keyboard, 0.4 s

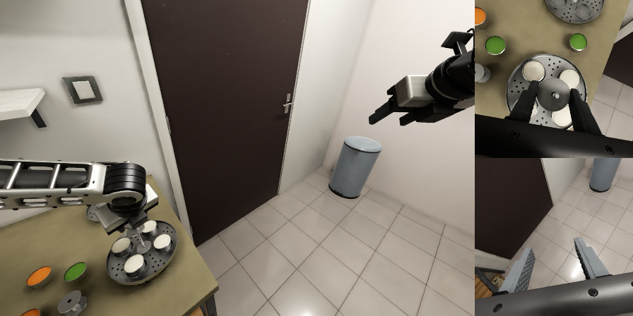R 353 137 393, 8 71 70, 99 0 -12, 57. L -275 381 303, -39 87 32, 63 0 77, 43. Base. Camera 543, 0 53 85, 100 0 0

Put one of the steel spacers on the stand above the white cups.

L> f62 s1 x10
